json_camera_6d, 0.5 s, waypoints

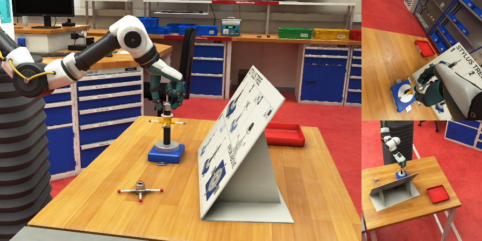R -41 -44 1171, -2 96 28, 90 -11 43, 25, tips 15 27 124, 24 67 126, 6 67 125, -10 40 62, -21 39 56. Base. Camera 437, 2 -96 -28
{"arm": {"position": [-0.041, -0.044, 1.171], "rotation": [-0.444, -0.261, 0.857, 0.896, -0.106, 0.431], "gripper": 0.025, "thumb": [0.015, 0.027, 0.124], "index": [0.024, 0.067, 0.126], "middle": [0.006, 0.067, 0.125], "ring": [-0.010, 0.040, 0.062], "little": [-0.021, 0.039, 0.056]}, "base": [0.000, 0.000, 0.000]}

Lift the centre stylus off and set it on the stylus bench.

{"arm": {"position": [-0.038, -0.045, 1.173], "rotation": [0.621, -0.210, 0.755, 0.783, 0.188, -0.593], "gripper": 0.025, "thumb": [0.015, 0.027, 0.124], "index": [0.024, 0.066, 0.126], "middle": [0.005, 0.067, 0.125], "ring": [-0.010, 0.040, 0.065], "little": [-0.021, 0.039, 0.058]}, "base": [0.000, 0.000, 0.000]}
